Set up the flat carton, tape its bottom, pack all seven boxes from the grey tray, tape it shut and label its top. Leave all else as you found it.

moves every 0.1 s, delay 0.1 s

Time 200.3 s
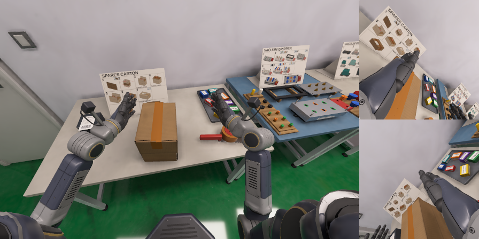C547 R523584352410510542543518589030t555604575i527644597m504653602r482645598l460622585e562633255 L464584349586510550551482416028t555396574i527357597m504350606r482356597l460377585e404619247 E497547

Lm500496495 B464537501
B471530501
B479522501
B489512501
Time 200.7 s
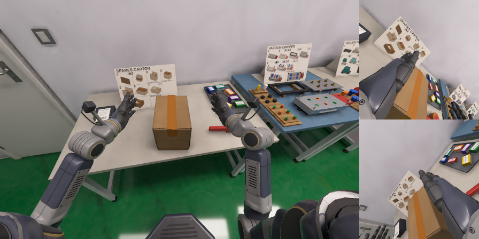C547 R523584353410510542543518588030t555604575i527644597m504653602r482645598l460622585e562633255 L464584350586510550551482416028t555396574i527357597m504350606r482356597l460377585e404619247 E497547

hold
hold
hold
hold
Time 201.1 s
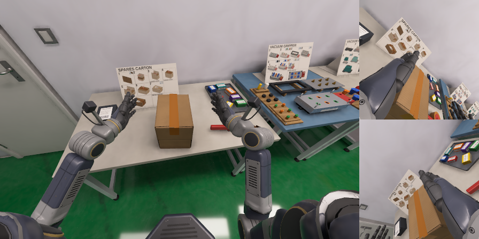C547 R523585352410510542543518588030t555604575i527644597m504653602r482645598l460622585e559633253 L464585350586510550551482416028t555396574i527357597m504350606r482356597l460377585e401619245 E497547

hold
hold
Lm500501500
Lm500497496
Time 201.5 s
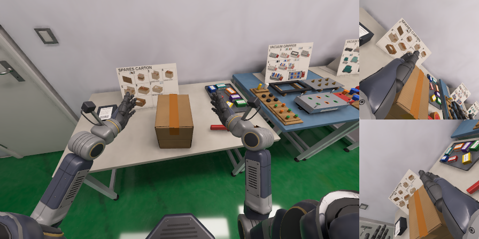C547 R523585352410510542543518588030t555604575i527644597m504653602r482645598l460622585e560633253 L464584349586510550551482416028t555396574i527357597m504350606r482356597l460377585e402619245 E497547

Lm500496495
hold
hold
Re508499500
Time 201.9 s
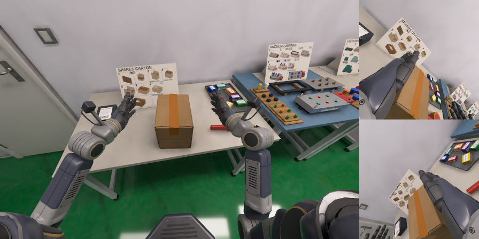C547 R523585352410510542543518588030t555604575i527644597m504653602r482645598l460622585e559633253 L464584349586510550551482416028t555396574i527357597m504350606r482356597l460377585e401619245 E497547

Re514498500
Re515498500
Re515497500
Re517496500
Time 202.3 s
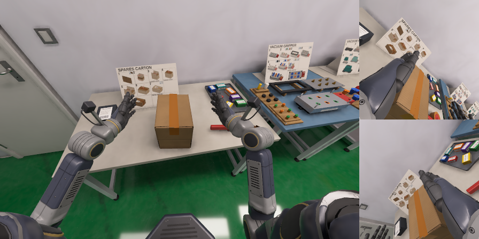C547 R523585352410510542543518588030t555604575i527644597m504653602r482645598l460622585e564632253 L464584349586510550551482416028t555396574i527357597m504350606r482356597l460377585e401619245 E497547

Re520495500
Re522494500
Re524493501
Re527491501
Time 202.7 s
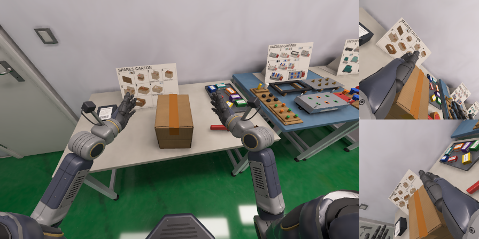C547 R523585352410510542543518588030t555604575i527644597m504653602r482645598l460622585e572631252 L464584349586510550551482416028t555396574i527357597m504350606r482356597l460377585e401619245 E497547

Re530488501
Re532485502
R499504500501500500500e525488498 L501504500501500500500
R492523506506500500500e500502485 L506523506506500500500
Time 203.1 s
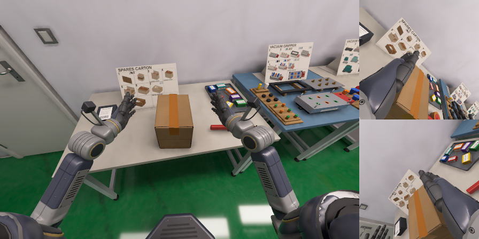C547 R523585352410510542543518588030t555604575i527644597m504653602r482645598l460622585e584626253 L464585349586510550551482416028t555396574i527357597m504350606r482356597l460377585e401619245 E497547

R486541511512500501500e482511474 L511542512512500501500m500501500
R482549513514500501500e487507479 L513550515514500501500m500497496
R482550513514500501500 L513550515514500500500m500496495
R483550513514500501500 L513551515514500500500
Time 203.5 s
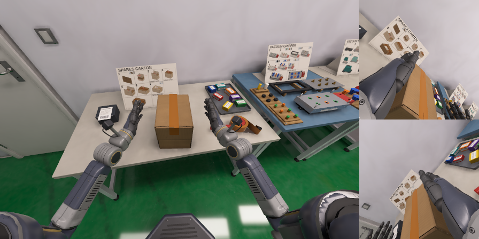C547 R517602357410502543543503590030t555604575i527644597m504653602r482645598l460622585e582627245 L469602355586502551551497414028t555396574i527357597m504351608r482356597l460377585e409624238 E497547

R484550513514501501500 L514550515514499500500
R483549514514501501500e494502526 L515549515514499501500
R482545514514500501500e485504530 L516545515514500501500
R481533510511500501500e481504526 L517534512511500500500
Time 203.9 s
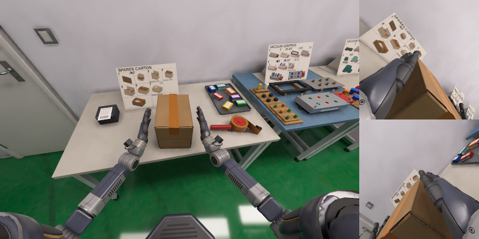C547 R509624364410492542543484589030t555604575i527644597m504653602r482645598l460622585e584626252 L475624362586492550551516415028t555396574i527357597m504350606r482356597l460377585e412626243 E497547

R481520505506501501500 L518521507506500500500
R482507500501501500500 L517507502
R485495498497500500500 L515494499497499500500
R491478498490501500500 L510477498490499499500
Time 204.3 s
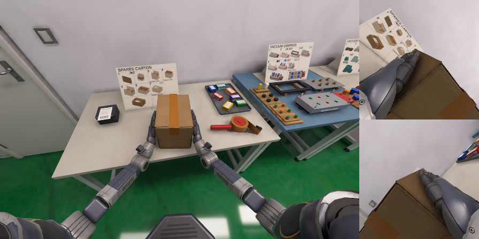C547 R501631366410488542543478588030t555604575i527644597m504653602r482645597l460622585e577628260 L483631365586489549550522417029t555396574i527357597m504349605r482356597l460377585e419628251 E497547

R495465497484500499500 L507465497484500499500t501500500m501498497
R495464495483499498500 L506465496482501500500m501498497
R495469495483499498500 L506469497482501500500t499500500m501498496
R495474497482499498500m500499502l500501500e463509492 L506474498482501500500t499500500m501498496
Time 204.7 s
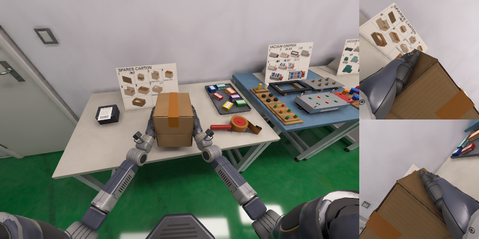C547 R501619366410498543544498590030t555604574i526644596m504654601r482645597l460623585e572630253 L483619365586498551551502414029t556396574i527357597m504348604r482356597l460377585e423630246 E497547

R496479497481499498500m500499502e480504507 L506478498481501500500t499500501m501498496e516504511
R496481498480500498500l500500501e497498521 L506481498481501501500t499500501m501499496e500498522
R496481499481501498500t501499501r501499502l500499501e508494532 L506481500481500500500t500500501m501499496
R496482500482501498500l500500499 L506483502481500500500
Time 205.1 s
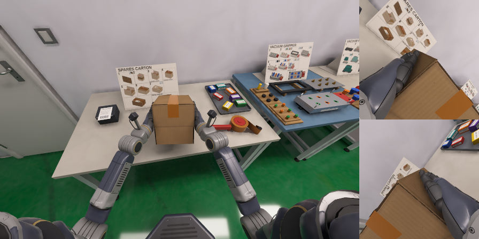C547 R501610366410512542543523587030t555604574i526644596m504654601r482646596l460624585e563632255 L483610365586511549550477417029t554396574i526356597m505346602r482356597l460377585e428631249 E497547

R496485501482500498500l500500499 L505486502481501500500m500500501
R495487502482499499500t502499500l500499500 L505489503481501500500t501501500m499502504
R496490502481499499500 L505491503481501501500t502501500
R496493503481499498500l500500501 L505494504481501501500t501501500m500500501
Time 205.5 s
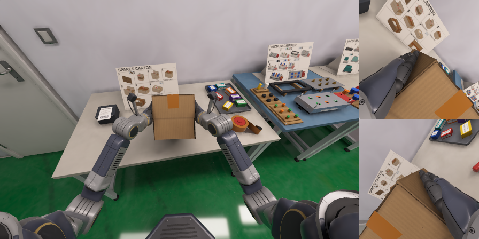C547 R501605368410523538545546577030t554604574i527644596m504654602r483646597l460623584e569627270 L484605367587523544550454426029t555396574i527357597m504347602r482356597l460377585e422625265 E497547

R496496504482499498500t501500500m501498502l500500501 L505497504481501500500
R496499504482499499500t502499500e505476534 L506500505481501500500t500500501e493474535
R496502504481499499500t501500500 L505503505481501501500t502501501r500499500
R495505504481499498500t502499501i500501499r500499500 L505506505481501501500t500500501
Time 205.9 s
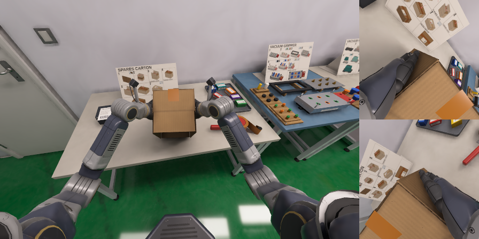C547 R502605370411534530545566561030t555604574i527644597m505653602r483645597l460623585e572618285 L484605369587534536549435442030t556396574i527356597m505346602r482355597l460377585e418616279 E497547

R496508505482499498500i500499500 L505509505481501500500r500500501
R496512506482499499500r499499500 L505513506481501500500
R496516506482499499500t502499500r499498500 L505517507481501501500t501501500r500501500
R496519506482499499500i500500501r500498501 L505520507481502501500
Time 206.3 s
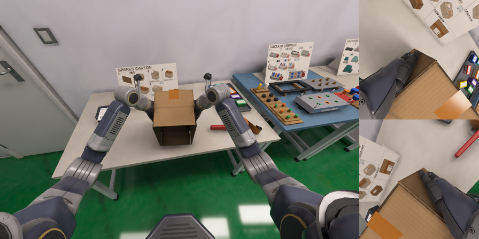C547 R502611373411542519546579540030t556604574i527643596m505653602r482645597l460623585e570610295 L484610372588541525548421463030t556396574i527356597m505346602r482355597l460377585e419608289 E497547

R499520506483499499500t501499500i500499502r500498501 L502521506483502500500r500501501
R507512503490499499500t500500501i500500501m500499502 L493513502490501500500t500500501r499500500
R516503500 L485504499t502501501e493495501
R514499498m499500500r500499502 L486500498499500501500t499500500
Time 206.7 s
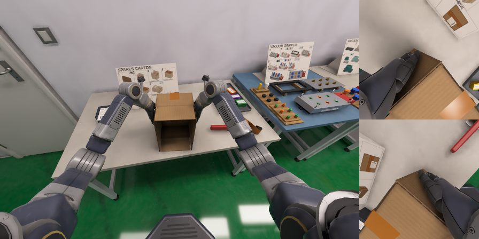C547 R504618375411545510546585524030t557603575i527644597m505653603r482643598l460623585e568606300 L482618374588545515547414478031t557397575i527356597m505346602r482355598l460377585e421603294 E497547

R506499498t499501500i500501498m500500499r500500502 Lt499499500
L499499499r501500500
Rr500501500
Rt498501500i500501498m500501499r500502498
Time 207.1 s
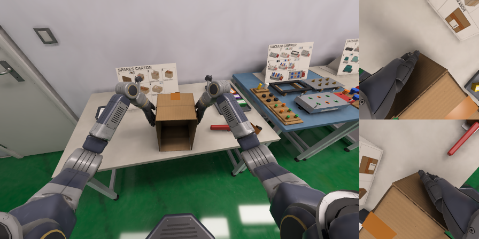C547 R506618375411545510546585524029t557603575i526643598m505653603r482643599l460623585e570606299 L480618374588545514547415478030t556396575i527356597m505346602r482355597l460377585e419602294 E497547

Rt497501500
R500501497504500500500t501500500 L500501497504500500500
R500504494511500500500 L500504494512500501500
R501506492517500501500t501500500e508521476 L500506491517500501500
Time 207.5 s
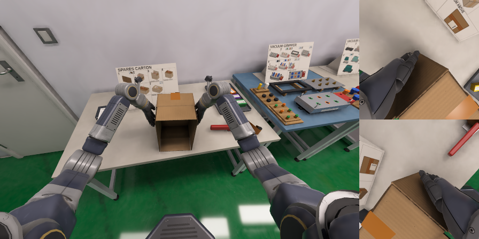C547 R506618374412545512546584528029t556604575i526641600m505654602r482645597l460623585e570607298 L480618374588545516548416474030t556396575i527356597m505346602r483355597l460377585e419603293 E497547

R501506492519500501500t498501500 L500506491519500500500
R500506492519500501500 L500507492519500500500
R500507492518500501500t499500500 L500507492518499500500
R501507492518501501500t499500500 L500507492518499500500
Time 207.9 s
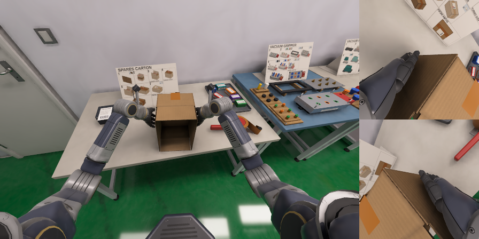C547 R506621372411539523545573551028t555604575i526641600m505654602r482645597l460623585e572617287 L480621371588539528548427452030t556396575i527357597m505346602r483355597l460377585e418614281 E497547

R500507492519501500500t501500500 L501507492519500501500
R500507492519500500500 L501507492519500501500e509520465
R500507492518500501500 L500507492518500500500
R501507492518500501500 L500507492518500500500
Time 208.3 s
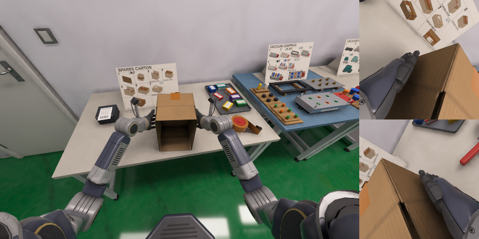C547 R507624370411531534545556569029t556604574i526641600m505654602r482645597l460623585e569627271 L480624369587531538549444434030t556396575i527357597m505346602r483355597l460377585e421624266 E497547

R500507492518500501500 L501507492518500500500
R500508492518500501500 L500507492519499500500
R500508492519500501500 L501508492519500500500
R500508492519500501500 L501508492518500500500
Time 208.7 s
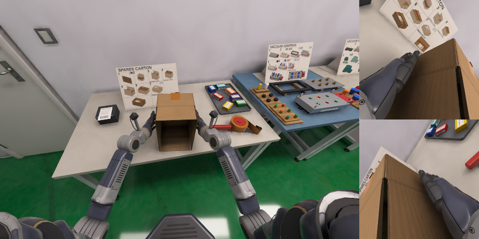C547 R506627367410520540544536582029t556604574i526641600m505654602r482645597l460623585e562632254 L480627366587519545549464421030t556396575i527357597m505346602r483355597l460377585e429631250 E497547

R500507493518500501500 L500507493518500500500
R500506494515500501500 L500506494516500500500e501501486
R501505496511501500500 L499504496512499501500e489499494
R501503497509501500500 L503496498510501500500e464492507
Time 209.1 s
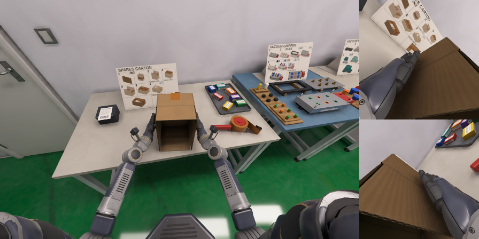C547 R506630365410508543544516588028t556604574i526641600m505654602r482645597l460623585e555634244 L480629364587507549549485414030t556396575i527357597m505346602r483355597l460377585e435633241 E497547

R500503496507500500500 L502500497508501500500e435479521
R500502497507500500500 L496510497504498501500e435474525
R499503496508499500500 L496510496505499501500e454475524
R500503496509499500500 L501504495509501500500e468478524
